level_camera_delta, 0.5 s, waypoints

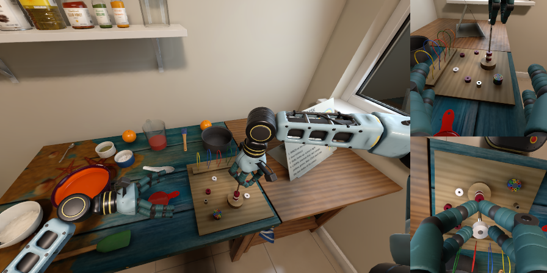R 133 435 296, 0 100 0, -92 0 -39, 0, tips 19 -7 130, 19 7 130, -19 20 131, -19 -15 131. L -128 452 258, 90 26 35, 36 0 -93, 112, tips 19 66 131, 19 -66 131, -19 -66 131, -19 66 131. Base. Camera 1389, 0 65 76, 100 0 0

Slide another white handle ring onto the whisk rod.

R501551500512500505500t500502499i500497499m500496499r500504498 L500500500m500500500r500500500 B500500500
